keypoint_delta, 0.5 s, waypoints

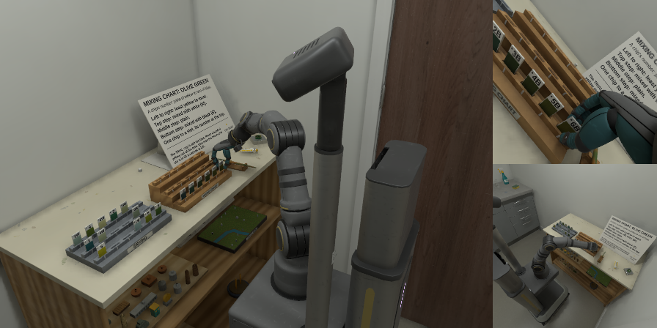R -113 682 1301, -6 100 5, -90 -8 44, 17, tips 13 25 105, 18 54 105, 4 54 105. Base. Camera 1535, -1 46 89, 100 3 0

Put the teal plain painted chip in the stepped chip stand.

R499470499496499502504500498t500500500i500500500m500499500
